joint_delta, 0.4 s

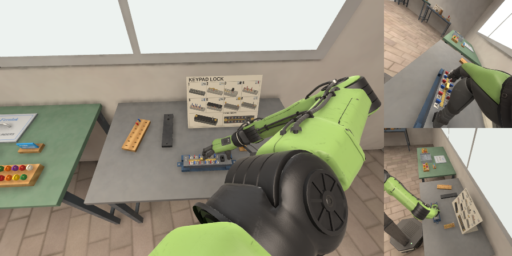R joints -59 82 99 18 46, 275 -398 97, 9 5 -99, 73 68 10, 96, tips 16 -12 123, 24 106 124, 6 104 126, -10 40 66. Torso joints 881. Base. Head -46 52. Camera 103 -55 779, 43 -45 -78, -72 -70 0

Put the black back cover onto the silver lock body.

R527513483486505486t499510501i500490501m500490499r500500500 B500500500
